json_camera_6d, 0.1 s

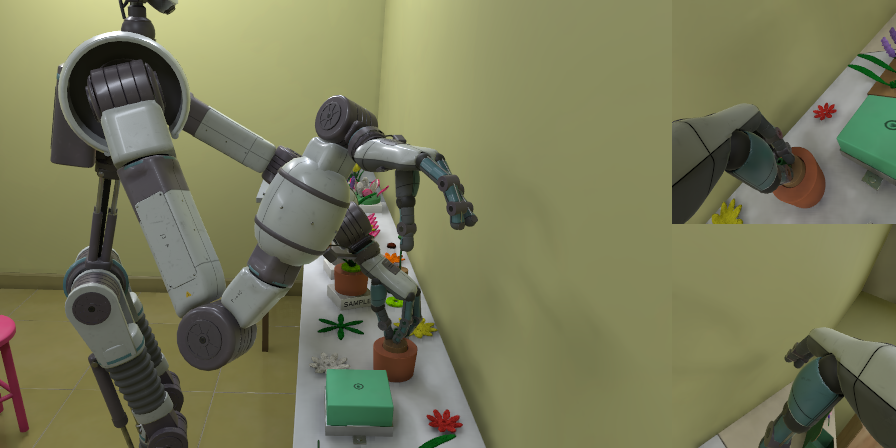R 143 8 838, 25 95 -18, 45 -27 -85, 119, tips 21 -14 152, 30 130 154, 6 130 155. L 126 233 1218, 1 97 26, -92 -9 38, 0, tips 22 -48 153, 33 -68 155, 8 -66 154. Camera 692, 4 -95 -31
{"right": {"position": [0.143, 0.008, 0.838], "rotation": [0.860, -0.134, 0.493, 0.445, -0.275, -0.852], "gripper": 0.119, "thumb": [0.021, -0.014, 0.152], "index": [0.030, 0.130, 0.154], "middle": [0.006, 0.130, 0.155]}, "left": {"position": [0.126, 0.233, 1.218], "rotation": [-0.390, 0.242, -0.889, -0.921, -0.091, 0.379], "gripper": 0.000, "thumb": [0.022, -0.048, 0.153], "index": [0.033, -0.068, 0.155], "middle": [0.008, -0.066, 0.154]}}

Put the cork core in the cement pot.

{"right": {"position": [0.143, 0.008, 0.838], "rotation": [0.860, -0.134, 0.493, 0.445, -0.275, -0.852], "gripper": 0.119, "thumb": [0.021, -0.014, 0.152], "index": [0.030, 0.130, 0.154], "middle": [0.006, 0.130, 0.155]}, "left": {"position": [0.125, 0.239, 1.220], "rotation": [-0.389, 0.242, -0.889, -0.921, -0.091, 0.379], "gripper": 0.000, "thumb": [0.024, -0.052, 0.152], "index": [0.032, -0.063, 0.153], "middle": [0.009, -0.066, 0.154]}}
